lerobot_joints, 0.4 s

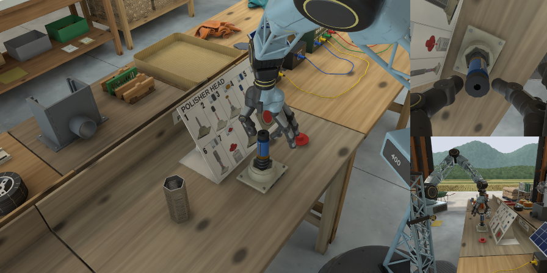R joints -9 45 -66 128 59 48 115, 421 -342 190, 0 0 -100, -85 52 0, 42, tips 0 -35 176, 30 95 176, 0 30 178, -30 96 176. Torso joints 577. Base. Camera 698 495 927, -8 -76 -64, -98 18 -9
{"j1.pos": -9.0, "j2.pos": 44.9, "j3.pos": -65.6, "j4.pos": 127.9, "j5.pos": 59.4, "j6.pos": 48.3, "j7.pos": 114.7, "grip.pos": 28, "thumb_x.pos": 0.0, "thumb_y.pos": -35.4, "thumb_z.pos": 175.8, "index_x.pos": 30.3, "index_y.pos": 95.2, "index_z.pos": 176.1, "middle_x.pos": 0.0, "middle_y.pos": 30.2, "middle_z.pos": 178.1, "ring_x.pos": -30.3, "ring_y.pos": 95.5, "ring_z.pos": 175.6, "t1.pos": 576.6, "forward.pos": 0.0, "left.pos": 0.0, "turn_left.pos": 0.0}

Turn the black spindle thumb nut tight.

{"j1.pos": -5.7, "j2.pos": 40.9, "j3.pos": -60.5, "j4.pos": 127.8, "j5.pos": 54.8, "j6.pos": 44.1, "j7.pos": 92.3, "grip.pos": 29, "thumb_x.pos": 0.0, "thumb_y.pos": -34.4, "thumb_z.pos": 175.8, "index_x.pos": 30.3, "index_y.pos": 122.4, "index_z.pos": 158.2, "middle_x.pos": 0.0, "middle_y.pos": 32.8, "middle_z.pos": 178.1, "ring_x.pos": -30.3, "ring_y.pos": 121.3, "ring_z.pos": 159.6, "t1.pos": 576.6, "forward.pos": 0.2, "left.pos": 0.0, "turn_left.pos": 0.0}
